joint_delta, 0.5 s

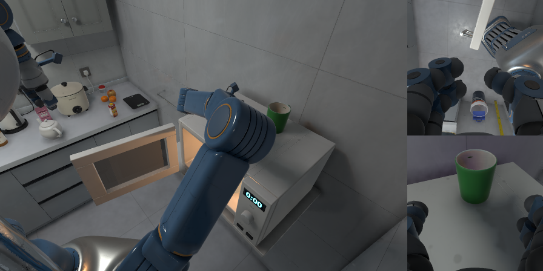R joints 28 23 40 107 -106 88 -152, 514 -389 1439, 34 -87 -36, -93 -36 -2, 104, tips 0 -64 116, 15 63 118, -15 63 118. L joints -38 -3 -14 90 -18 95 77, 349 176 1553, 9 -6 -99, -57 -82 0, 20, tips 0 22 115, 15 -21 116, -15 -21 116. Torso joints 430. Camera -121 -284 1866, 76 5 -65, 8 -100 1

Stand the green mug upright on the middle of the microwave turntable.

R497504494503488504494501t500499500i500501500m500501500 L500500500500500500500503t500502501i500499501m500499501
